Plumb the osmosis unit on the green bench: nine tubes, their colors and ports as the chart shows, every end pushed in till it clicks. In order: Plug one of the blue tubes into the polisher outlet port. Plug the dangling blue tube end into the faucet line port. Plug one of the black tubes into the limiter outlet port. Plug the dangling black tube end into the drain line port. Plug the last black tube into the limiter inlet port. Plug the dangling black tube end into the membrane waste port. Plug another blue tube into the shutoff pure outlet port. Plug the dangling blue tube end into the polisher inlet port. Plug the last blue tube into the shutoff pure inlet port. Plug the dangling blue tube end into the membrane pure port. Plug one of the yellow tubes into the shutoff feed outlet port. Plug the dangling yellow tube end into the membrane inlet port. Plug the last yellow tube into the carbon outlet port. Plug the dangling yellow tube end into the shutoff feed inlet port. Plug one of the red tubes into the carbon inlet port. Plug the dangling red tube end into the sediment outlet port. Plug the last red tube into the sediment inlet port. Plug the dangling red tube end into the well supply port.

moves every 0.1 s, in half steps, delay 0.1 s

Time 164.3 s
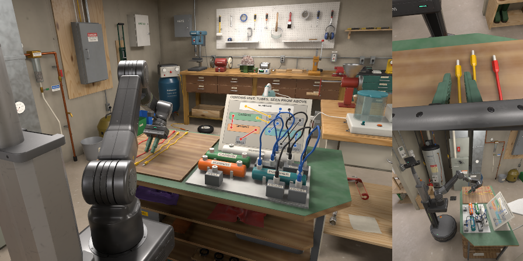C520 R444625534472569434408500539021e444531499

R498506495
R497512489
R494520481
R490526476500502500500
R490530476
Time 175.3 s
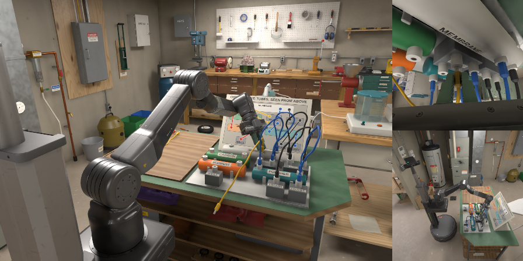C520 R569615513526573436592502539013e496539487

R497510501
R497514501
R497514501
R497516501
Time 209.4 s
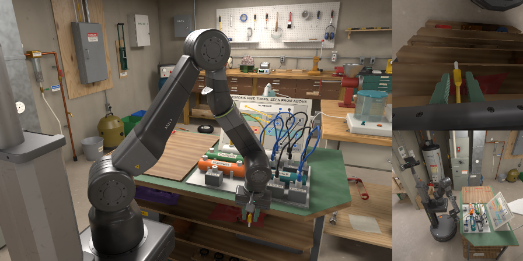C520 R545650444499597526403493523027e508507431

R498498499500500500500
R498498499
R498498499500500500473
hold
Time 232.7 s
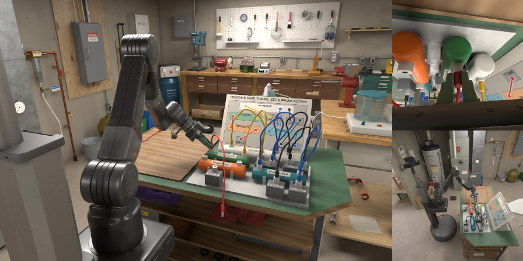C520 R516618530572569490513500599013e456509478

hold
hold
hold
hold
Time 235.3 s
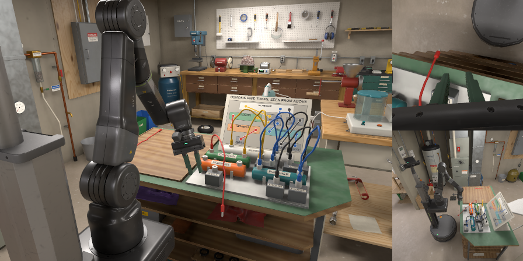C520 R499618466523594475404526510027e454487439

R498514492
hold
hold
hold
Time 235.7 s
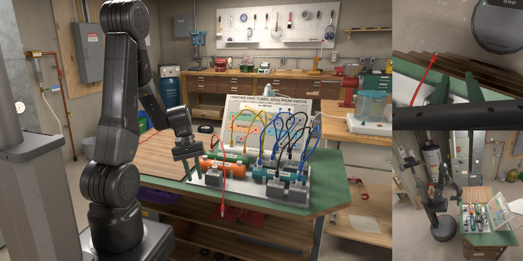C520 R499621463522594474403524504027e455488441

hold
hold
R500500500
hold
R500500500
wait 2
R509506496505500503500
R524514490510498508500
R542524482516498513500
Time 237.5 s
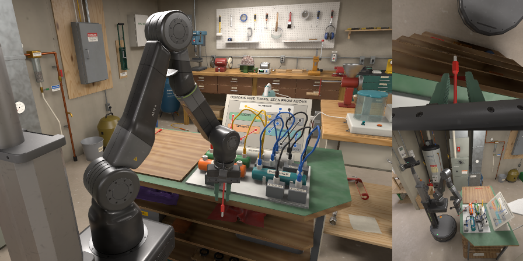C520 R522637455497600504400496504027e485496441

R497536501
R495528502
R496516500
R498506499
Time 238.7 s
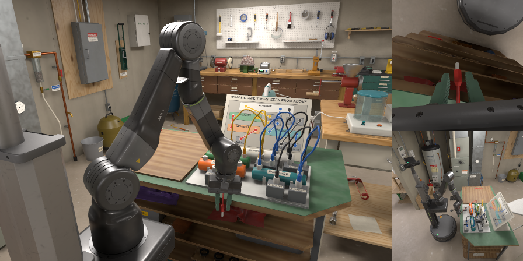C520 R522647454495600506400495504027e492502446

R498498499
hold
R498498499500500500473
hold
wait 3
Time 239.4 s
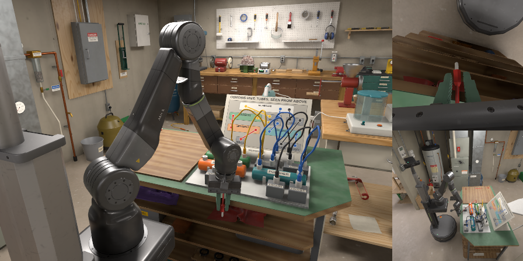C520 R522647454495600506400495504012e492502446

hold
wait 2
R498490499
R498478499
R498462499
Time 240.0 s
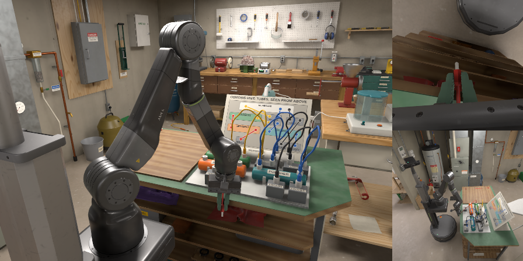C520 R522646455495600506400495504012e491501446

R498448499
R496434503
R495426509504498500500
R493422526511498501500
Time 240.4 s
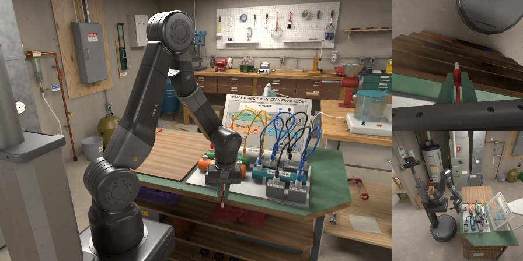C520 R522635455495600506400495504012e483495439

R488420546515496502500
R481416567522494501500
R478414581527492501500
R475418591531492501500
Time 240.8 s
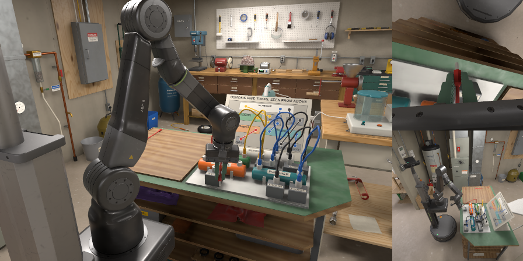C520 R520620462495599515400495501012e469488430

R474426597534492500500
R473444606537490500500
R472466613539490499500
R472488613540492497500
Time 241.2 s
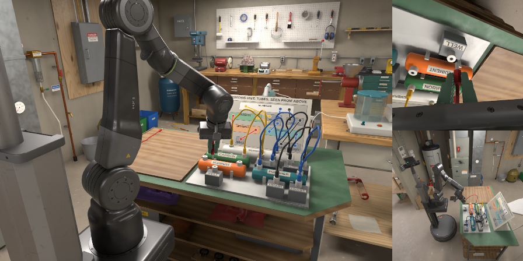C520 R515603483493593537400496494012e460485425

R474504605538492498500
R481522581529494498500
R486534554522498498500
R492538527
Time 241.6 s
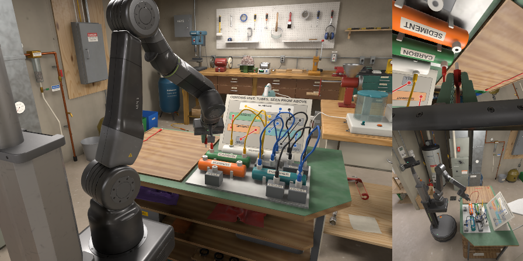C520 R509601506492579560401500486012e464487432

R498538508504500500500
R498530499
R499518497
R499508497
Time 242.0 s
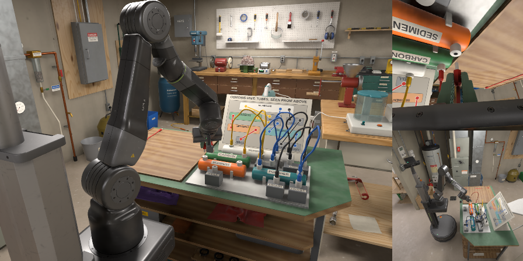C520 R508610512492574566401501486012e469490438

hold
hold
R499504497
R499510497
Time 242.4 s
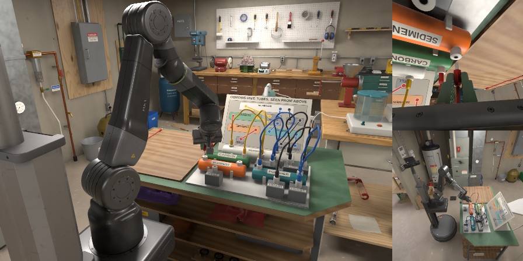C520 R508611512492575566401501486012e470490438

R501514498
R501514498
R499510497
R498508499
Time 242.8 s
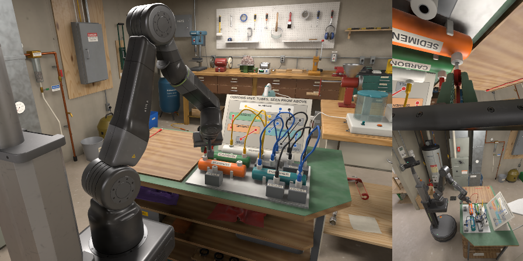C520 R508614511492575566401501486012e472491440

R498506499
hold
hold
R500506500
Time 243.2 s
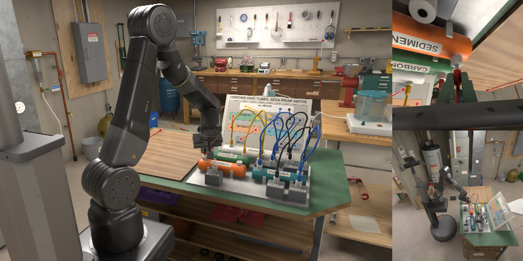C520 R508615511492574566401501486012e473492441

R500512500
R500514500
R500514500
R500518500
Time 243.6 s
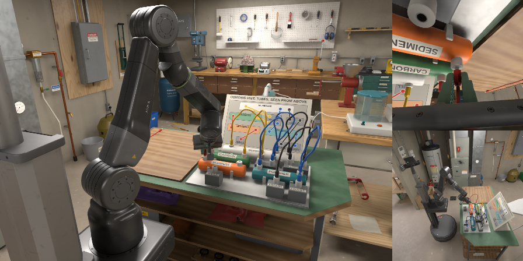C520 R508616511491574567401501486012e474492442

R500520500
hold
hold
R500506500
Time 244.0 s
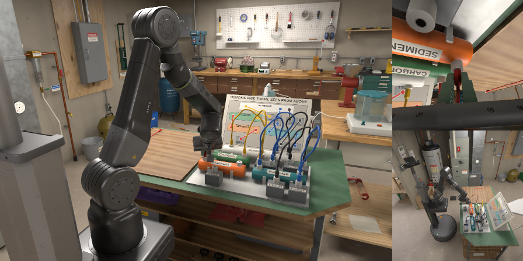C520 R508617511491574567401501486012e475493442

R500502500496500498515
R500500500
R500500500498500499500
hold
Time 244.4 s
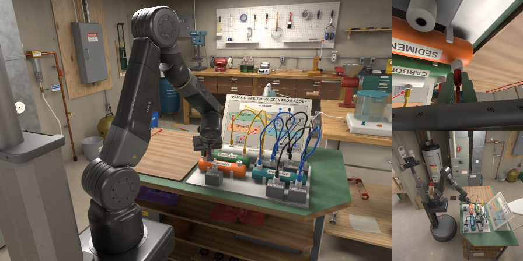C520 R508617511492574566401501486013e475493442

hold
hold
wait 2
R498492495
R499486486
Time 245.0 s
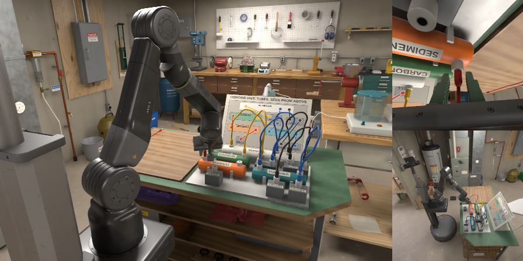C520 R508618511492575566401501486027e475493442

R500476475
R498466467500500500494
R484464459495500502500
R463470455489502503500
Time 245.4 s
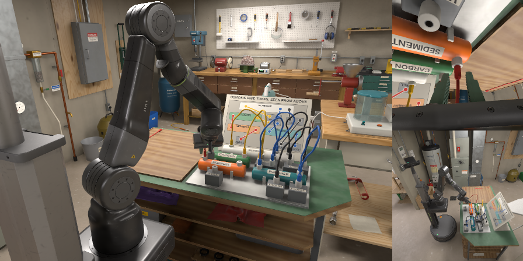C520 R509613507492575566401501486027e471490437

R437482454483504506500
R416494454476504510500
R404502467472506510500
R396504486466508511500
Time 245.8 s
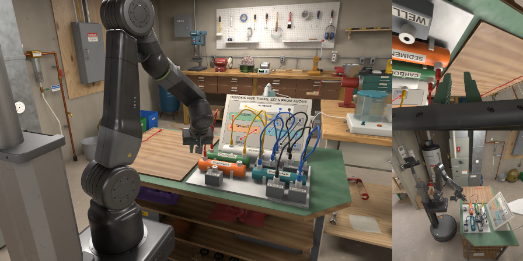C520 R496608496489582556401495489021e458485427

R392504509462510511500
R394504526459510512500
R394504540458512514500
R395504545457512513500
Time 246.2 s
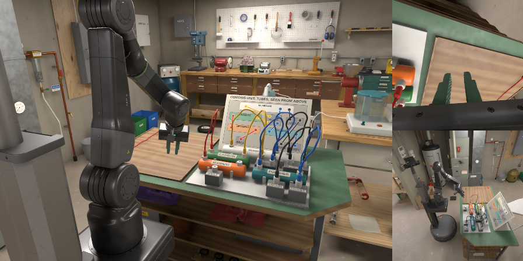C520 R472609497485593532401485498021e448484427

R394502547456512510500
R396502548457514508500
R400506552458514509500
R406512558458512509500
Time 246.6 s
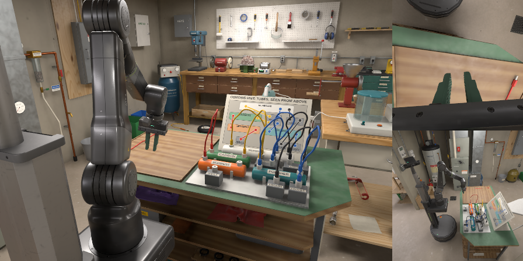C520 R449610508481598502403481514021e443488442

R413520566459512507500
R419526572460512506500
R424530575461510504500
R428532577461510504500
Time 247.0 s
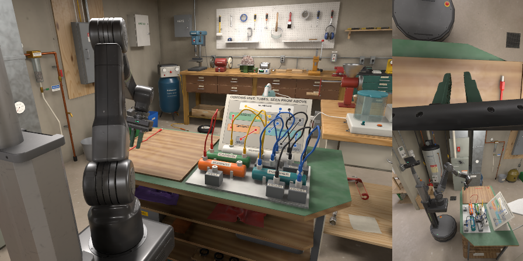C520 R430614522476593473405484528021e436499466

R429532579462510502500
R431530576465508501500
R437526568467508502500
R448522558471508502500
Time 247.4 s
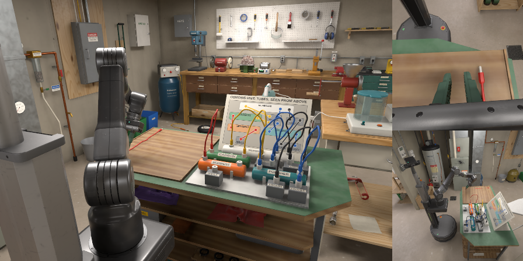C520 R415620538474584452407492537021e428522491

R463516541481504501500
R478508524488502500500
R491502509
R499500502499502502500
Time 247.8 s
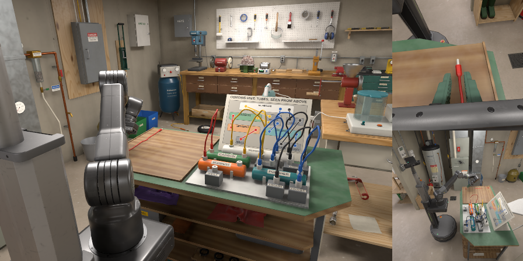C520 R404625550472572437409501541021e423541503

R501498498
hold
hold
hold
R504498497
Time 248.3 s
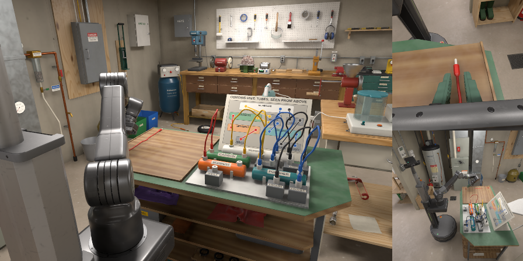C520 R404625550471572437409500542021e423542503

hold
hold
R502498496
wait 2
R499504493
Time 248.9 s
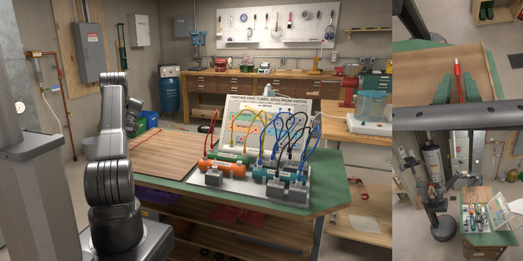C520 R404625550471572437409500542021e424541503

R496512486503498499500
R493520480
R492528477503498499500
R492532477503496499500
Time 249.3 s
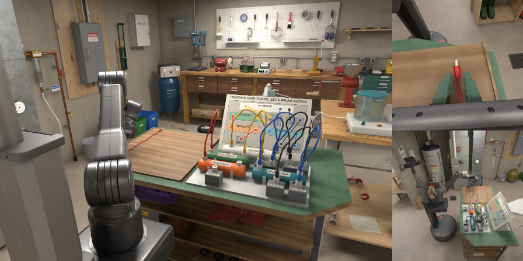C520 R403629548472573437409500541021e423540502

R492528477503496499500
R493522480503498499500
R495516484
hold
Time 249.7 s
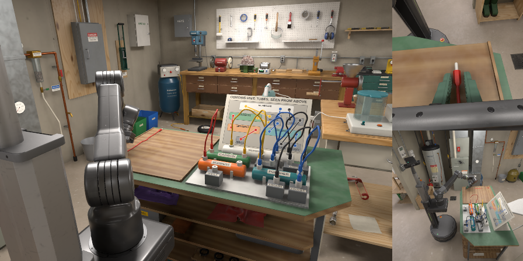C520 R401635543474574438408500539021e420540501

hold
R501498498500500500479
hold
hold
hold
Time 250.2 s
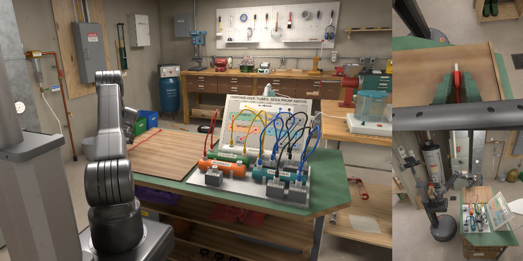C520 R401636543474574438408500539013e420540501

hold
hold
R502490496504500500500
R502480496509500500500
R503466495515500497500
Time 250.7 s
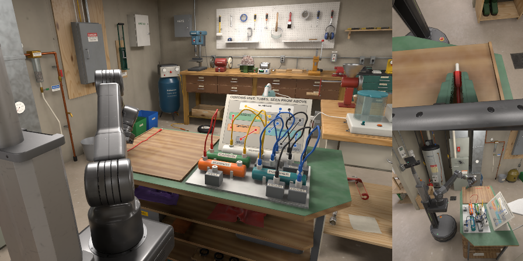C520 R401634543474575440408499539013e420539501

R507452492519502494500
R515432485522510485500
R526418478522518476500
R538406468525526468500
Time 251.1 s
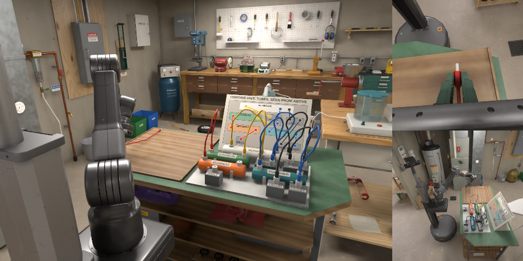C520 R403625541477584451409500542013e421525492

R546402462526532462500
R550398459527536460500
R552396460527540463500
R552394460531542465500
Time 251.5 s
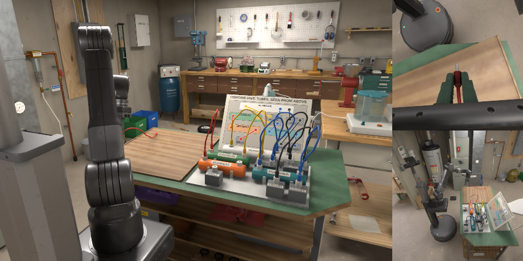C520 R414601533495597475427513567013e424503469

R553394458532542467500
R554398457531542469500
R558402457529542473500
R567410453522544480500
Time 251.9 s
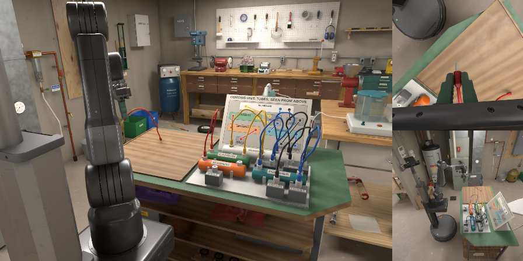C520 R425578524514599497455509589013e430489443

R576420446515546485500
R586432440507550488500
R592438437499552490500
R595442436496552491500
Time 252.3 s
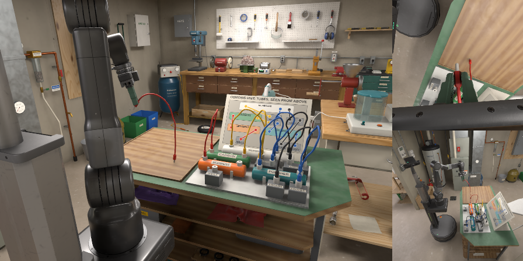C520 R440563513524597501486502599013e438483424

R595444436497552489500
R596448434500550488500
R597454432501546487500
R599466431502542485500
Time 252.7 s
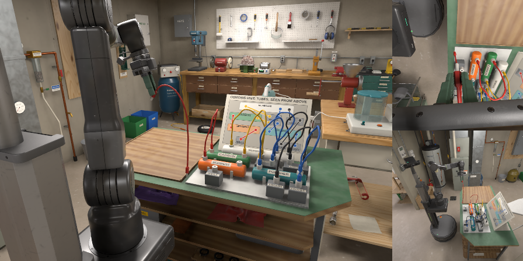C520 R464549497529595489530502595013e442482414

R602480431502536483500
R605490430505530482500
R605498430507528483500
R601502432507524483500
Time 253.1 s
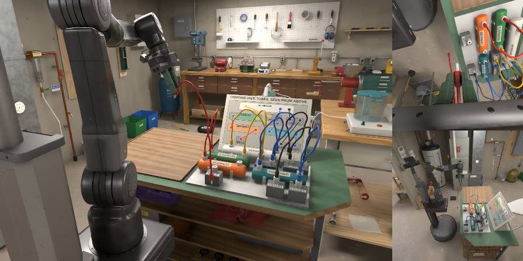C520 R486545482537592484554493584013e442482404

R596508438506520481500
R581524453504514480500
R565542474502506480500
R544560495497496480500
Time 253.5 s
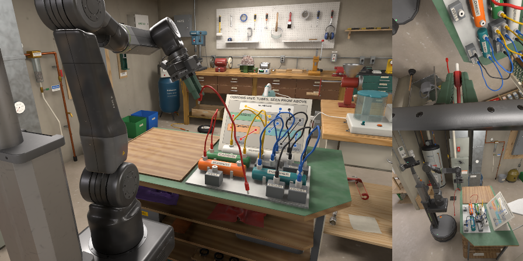C520 R506549470547587483563481575013e440483398

R529576509494488478500
R523582517493484480500
R519584520493482480500
R522582521492480482500
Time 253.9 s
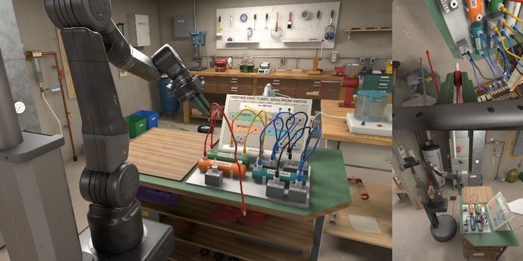C520 R512563471559579484555475580013e441482404

R528578524490478485500
R539570528487472491500
R548562533485466494500
R556556535483462498500
